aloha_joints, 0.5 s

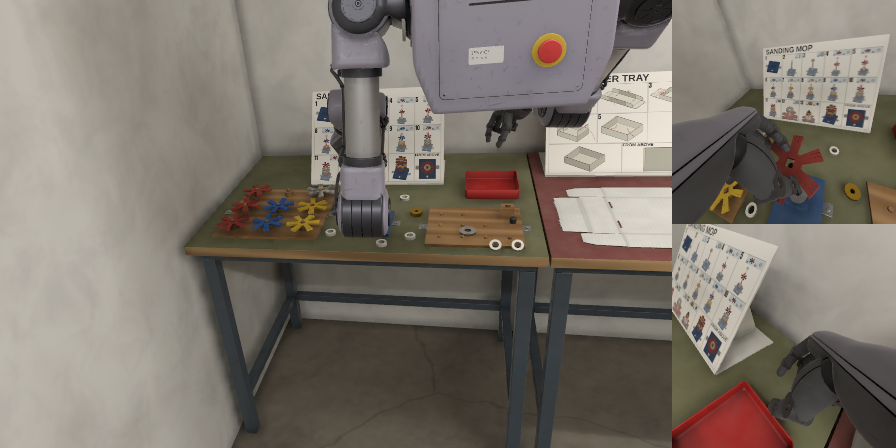R joints 37 -7 58 23 -66 -13, 648 -99 904, -15 33 -93, 94 33 -4, 18, tips 14 24 124, 23 70 125, 5 43 74, -11 40 66, -27 38 59. L joints -18 3 134 0 -75 42, 385 265 976, 19 -37 -91, -85 -53 4, 18, tips 14 -22 124, 22 -67 125, 5 -44 63, -12 -42 56, -28 -40 51. Torso joints 553. Base. Camera -917 151 1494, 87 14 -47, 11 -99 -10
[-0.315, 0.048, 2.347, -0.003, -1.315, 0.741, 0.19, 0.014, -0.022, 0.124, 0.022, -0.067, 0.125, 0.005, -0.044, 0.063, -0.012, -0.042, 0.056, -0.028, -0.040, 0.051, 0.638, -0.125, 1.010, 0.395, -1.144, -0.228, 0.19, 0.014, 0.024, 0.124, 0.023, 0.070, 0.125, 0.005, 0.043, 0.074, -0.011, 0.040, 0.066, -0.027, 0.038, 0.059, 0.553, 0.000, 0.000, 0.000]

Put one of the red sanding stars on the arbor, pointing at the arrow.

[-0.249, -0.088, 2.302, -0.179, -1.378, 0.615, 0.03, 0.017, -0.038, 0.121, 0.021, -0.053, 0.121, 0.005, -0.045, 0.063, -0.012, -0.043, 0.056, -0.027, -0.040, 0.051, 0.638, -0.126, 1.010, 0.395, -1.144, -0.228, 0.18, 0.015, 0.024, 0.124, 0.023, 0.070, 0.125, 0.005, 0.043, 0.073, -0.011, 0.040, 0.066, -0.027, 0.038, 0.060, 0.553, 0.000, 0.000, 0.000]
